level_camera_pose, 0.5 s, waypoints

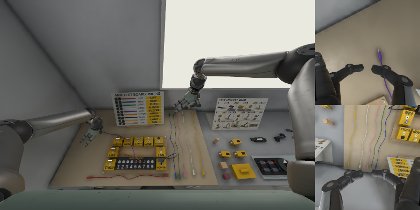R 215 556 461, 0 100 0, -97 0 -25, 16, tips 0 -18 129, 23 103 129, 0 16 130, -23 103 129. L -486 776 379, -43 89 13, 49 11 86, 16, tips 0 18 129, 23 -103 129, 0 -16 131, -23 -102 129. Base. Head 0 49. Camera 843, 0 75 66, 100 0 0
R554639365500600500403500475016t500500500i500500500m500500500r500500500 L378694345457589513549511586016t500500500i500500500m500500500r500500500 B500500500 E500500

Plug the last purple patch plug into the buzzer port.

Ri500499500r500499500 L379699344456589514550511586016t500501500i500499499r500499500 E501500
